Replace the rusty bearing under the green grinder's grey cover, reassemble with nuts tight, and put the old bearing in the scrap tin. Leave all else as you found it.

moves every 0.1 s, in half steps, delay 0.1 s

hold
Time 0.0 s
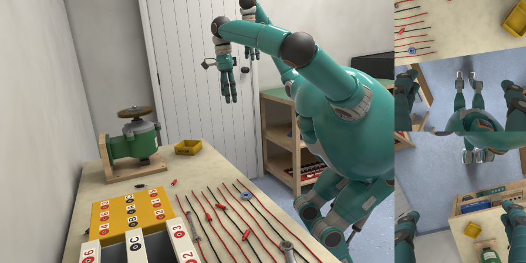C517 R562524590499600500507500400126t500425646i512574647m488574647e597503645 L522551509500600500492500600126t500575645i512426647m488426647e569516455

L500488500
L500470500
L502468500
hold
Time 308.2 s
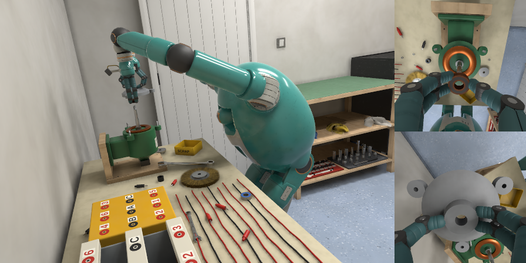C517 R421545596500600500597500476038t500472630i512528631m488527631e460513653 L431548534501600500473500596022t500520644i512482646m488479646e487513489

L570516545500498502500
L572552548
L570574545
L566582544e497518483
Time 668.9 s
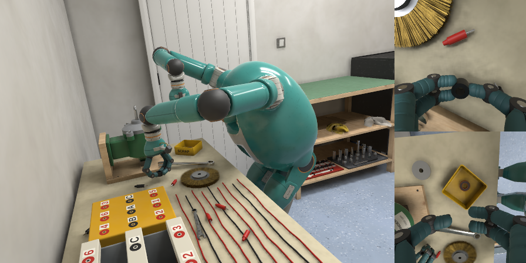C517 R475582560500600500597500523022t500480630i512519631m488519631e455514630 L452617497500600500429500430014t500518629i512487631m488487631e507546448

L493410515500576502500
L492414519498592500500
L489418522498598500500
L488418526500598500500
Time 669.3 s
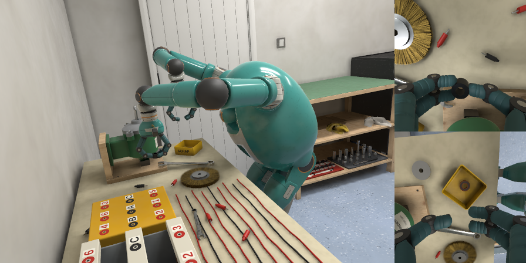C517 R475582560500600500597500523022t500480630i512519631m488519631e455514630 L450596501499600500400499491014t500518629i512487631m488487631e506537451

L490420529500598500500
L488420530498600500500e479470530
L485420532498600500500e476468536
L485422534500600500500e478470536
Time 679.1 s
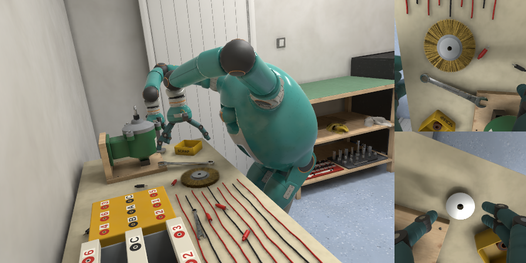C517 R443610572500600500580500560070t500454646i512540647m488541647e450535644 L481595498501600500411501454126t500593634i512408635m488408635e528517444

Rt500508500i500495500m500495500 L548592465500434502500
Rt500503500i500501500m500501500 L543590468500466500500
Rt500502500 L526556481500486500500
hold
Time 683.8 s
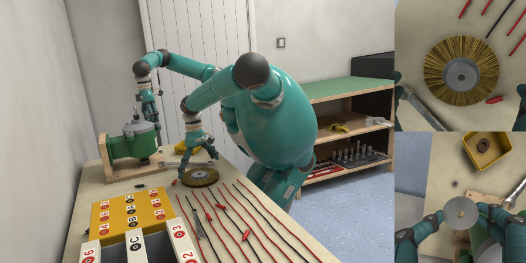C517 R438578563500600500544500410045t500469645i512532646m488531646e455515635 L490612492501600500431500427126t500593634i512408635m488408635e533524439

R487442473500604500500e515464466
R486444470500604500500e516466462
R484446468502602502500e517468457
R483448466502604502500e518470453
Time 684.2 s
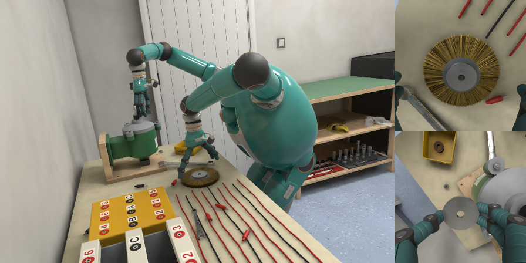C517 R436566558500600500468500405045t500469645i512532646m488531646e458507628 L490612492501600500431500427126t500593634i512408635m488408635e533524439

R481450465500604502500e520470451
R481452463500600502500e521474449
R481462461500578500500e515486446
R481474461500554500500
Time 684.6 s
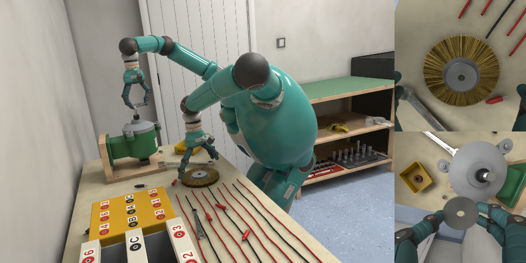C517 R431554549500600500408500461045t500469645i512532646m488531646e463501614 L490612492501600500431500427126t500593634i512408635m488408635e533524439

R486490477500528502500
R496498491
hold
hold
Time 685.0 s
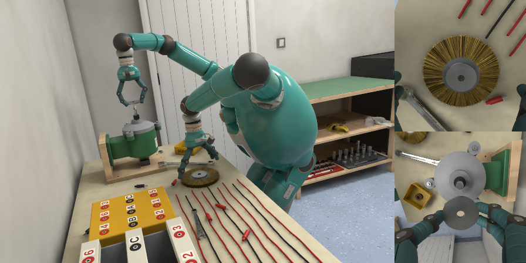C517 R429552545500600500402500478045t500469645i512532646m488531646e463501610 L490612492501600500431500427126t500593634i512408635m488408635e533524439

R504498480498500502500
R509498459497500504500
R512500451497500504500
R511502457497500504500
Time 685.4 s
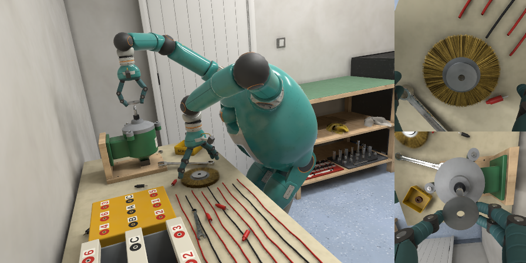C517 R430551540499600499402499478045t500469645i512532646m488531646e464501607 L490612492501600500431500427126t500593634i512408635m488408635e533524439

R507500475497500504500
R502500492
R500502500
R500508502
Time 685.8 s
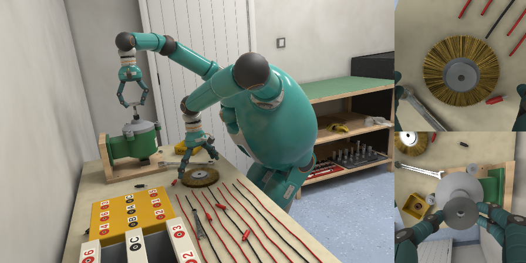C517 R431552534497600497402496478045t500469645i512532646m488531646e465502603 L490612492501600500431500427126t500593634i512408635m488408635e533524439

R498510500
R498508500
R500504500
hold
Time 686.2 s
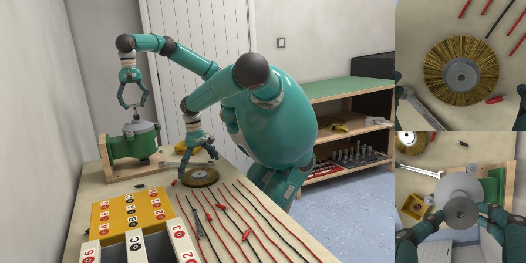C517 R431553534497600497402496478045t500469645i512532646m488531646e464502603 L490612492501600500431500427126t500593634i512408635m488408635e533524439

hold
R500510500e502498500
R500520500e500500502
R500522500e497504504
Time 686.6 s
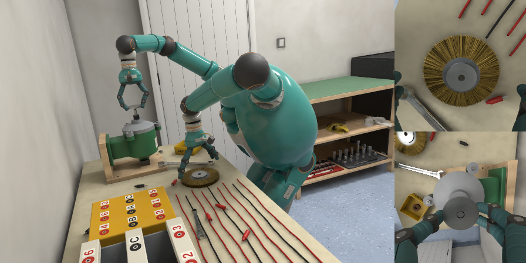C517 R431555534497600497402496478045t500469645i512532646m488531646e464502603 L490612492501600500431500427126t500593634i512408635m488408635e533524439

R500520500e495506503
R500522500e493506503
R500520500e495504503
R500516500
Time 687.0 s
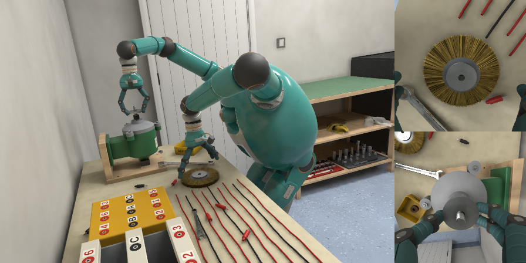C517 R431560534497600497402496478045t500469645i512532646m488531646e463503604 L489612492500600500431500427126t500593634i512408635m488408635e533524439

R500510500
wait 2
R500500500
hold
Rt500512497i500489498m500490498
Rt500504499i500496499m500497499
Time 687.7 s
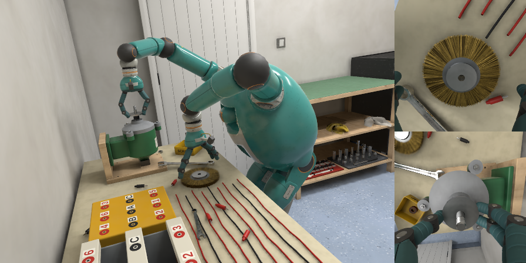C517 R431562534497600497402496478045t500469645i512532646m488531646e463504604 L490612492501600500431500427126t500593634i512408635m488408635e533524439

Rt500499500i500501500m500501500
Rt500498500i500502500m500502500
Rt500497500i500503500m500503500
Rt500496500i500504500m500504500
Rt500491500i500509500m500509500
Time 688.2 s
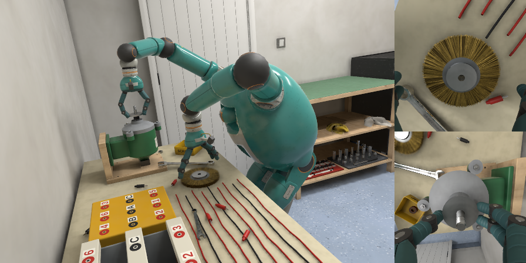C517 R431562534497600497402496478050t500466645i512534646m488532646e463504604 L490612492501600500431500427126t500593634i512408635m488408635e533524439

hold
hold
Ri500502500m500503500
R500498500
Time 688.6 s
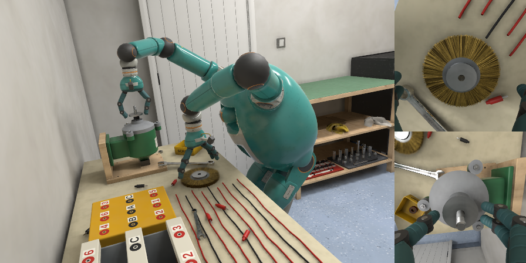C517 R431562534497600497402496478066t500458645i512542646m488541646e463504604 L490612492501600500431500427126t500593634i512408635m488408635e533524439

R500480500
R500458500
R500448500
R500454500
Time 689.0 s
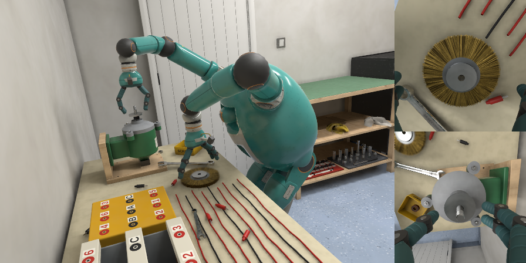C517 R431554534497600497402496478067t500457645i512542646m488541646e464502603 L490612492501600500431500427126t500593634i512408635m488408635e533524439

R500472498
hold
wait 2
Rt500498501i500502501m500502501
Rt500490503i500510502m500510502
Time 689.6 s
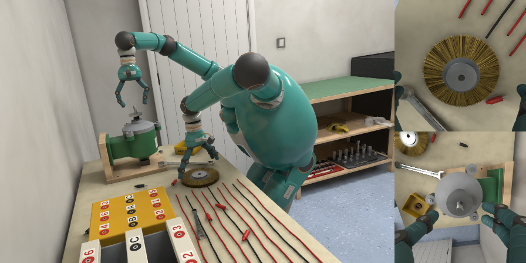C517 R431551534497600497403496478068t500457645i512542647m488542647e465502602 L490612492501600500431500427126t500593634i512408635m488408635e533524439

Rt500481503i500520502m500520502
Rt500473500i500527500m500523501
Ri500522498m500524498
Rt500485497i500514498
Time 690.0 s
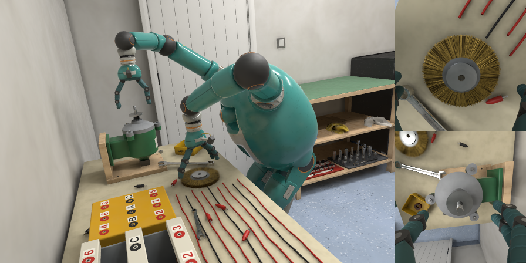C517 R431551534497600497403496478111t500435648i512564649m488562649e465502602 L490612492501600500431500427126t500593634i512408635m488408635e533524439

hold
hold
hold
R511486535500506498500t500509500i500492500m500492500 L498518498
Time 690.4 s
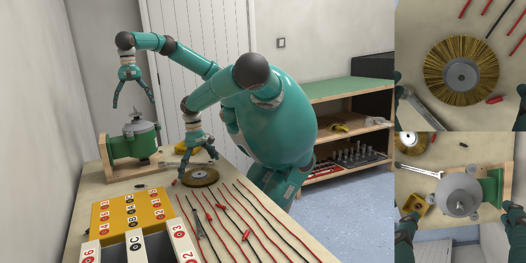C517 R431551534497600497403496478126t500425645i512574647m488574647e465502602 L490612492501600500431500427126t500593634i512408635m488408635e533524439

R522480570500514498500t500513500i500488500m500488500e496482579 L498536498e485508503
R526506589500520498500m500489500e485498603 L500542500e483510503
R528546594502524498500t500509499i500490499m500490499e482514609 L500540500t500495504i500504503m500504503e485512501
R525576585502526498500t500507500i500490500m500489500e488518598 L498526500t500487509i500512509m500512509
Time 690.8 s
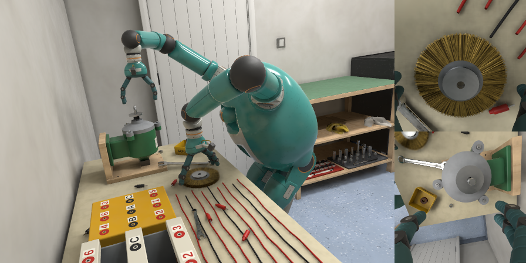C517 R437553552497600498400497492106t500438646i512561647m488561647e462501623 L489620491501600500431500427126t500592634i512409635m488409635e530527439

R524590572500524498500t500506500i500489500m500489500e492520580 L498508500502500502500t500487509
R520602561501524496500t500506500i500489500m500488500e492524566 L500500500t500487508i500512508m500512508
R517606555501524496500t500506500i500489499m500489498 L502500500500500500500t500487506i500515506m500514506
R513612546502524498500t500507500i500489495m500488494 Lt500496502i500516505m500515505
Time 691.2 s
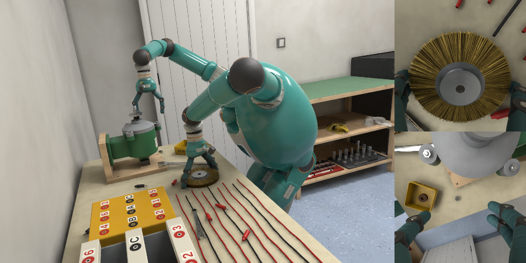C517 R441574566499600499401499511085t500446646i512548647m488547646e460506637 L489621491500600500431500427126t500582642i512418643m488419643e530527439

R511614537502526498500t500508500i500488490m500488488 Lt500499500i500503501m500503501
R509618524500526498500t500508499i500487485m500487486e481534504 Lt500493503i500505503m500505502
R505618513500524498500t500509495i500489488m500489489e478536489 Lt500485506i500509504m500508504
R501620504500516498500t500509492i500490493m500490495e474540478 Lt500481508i500514506m500514506
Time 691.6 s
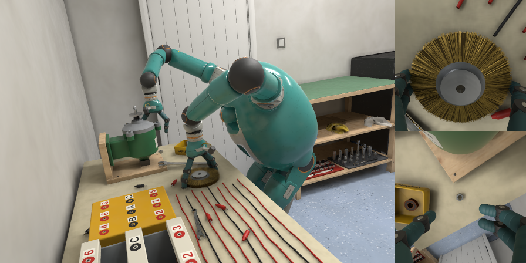C517 R443600572500600500404500529059t500455645i512532633m488531633e456514639 L489621491500600500431500427126t500582642i512419643m488420643e530527439

R500612500500510500500t500509488i500491497m500492498 Lt500482507i500515506
R500568500t500511487i500495499
R500522500t500510491i500496499 Li500515506
Rt500508496i500498500
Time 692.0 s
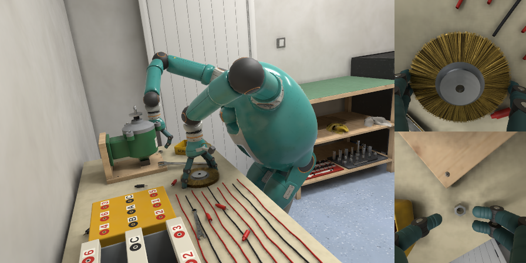C517 R443616572500600500406500534039t500468630i512524630m488524631e452520635 L489621491500600500431500427126t500581642i512420643m488421644e530527439

Rt500506499
R500500500t500499502i500500501
Rt500504500i500499500
hold
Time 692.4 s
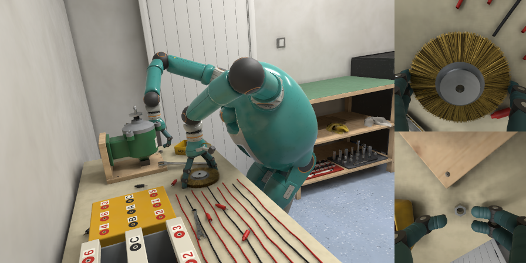C517 R443616572500600500406500534034t500472630i512523631m488523631e452520635 L489621491500600500431500427126t500581642i512420643m488421644e530527439

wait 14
L500502500
L500498500
L500494500
L500490500
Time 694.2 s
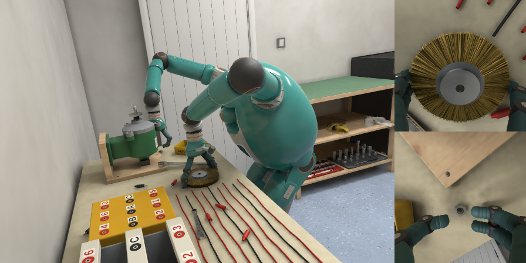C517 R443616572500600500406500534030t500476629i512523630m488523631e452520635 L489621491500600500431500427126t500581642i512420643m488421644e530527439

L500488500
L500488500
hold
hold
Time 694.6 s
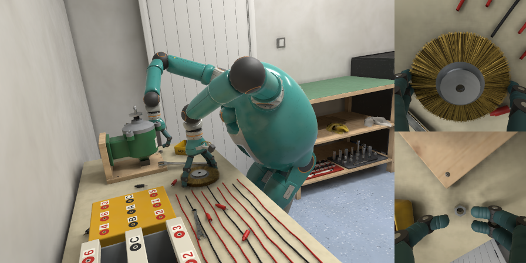C517 R443615572500600500406500534030t500476629i512523630m488523631e452520635 L489619491500600500432500427126t500581642i512420644m488421644e531526439

L500494500
hold
L500494500
L500488500
